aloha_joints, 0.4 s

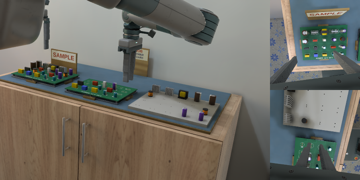R joints 66 41 -77 106 72 -92 -22, 577 -212 99, 0 0 -100, -99 10 0, 30. L joints 66 44 -63 100 74 -102 50, 617 284 169, 0 0 -100, 0 -100 0, 128. Torso joints 775. Base. Camera -573 -622 446, 90 30 -31, 33 -94 8
[1.147, 0.770, -1.099, 1.742, 1.297, -1.778, 0.871, 1.00, 1.156, 0.715, -1.339, 1.845, 1.256, -1.603, -0.380, 0.23, 0.775, 0.000, 0.000, 0.000]

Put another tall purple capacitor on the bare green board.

[1.146, 0.769, -1.100, 1.740, 1.295, -1.776, 0.870, 1.00, 1.106, 0.995, -1.312, 1.946, 1.292, -1.533, -0.544, 0.23, 0.776, 0.000, 0.000, 0.000]
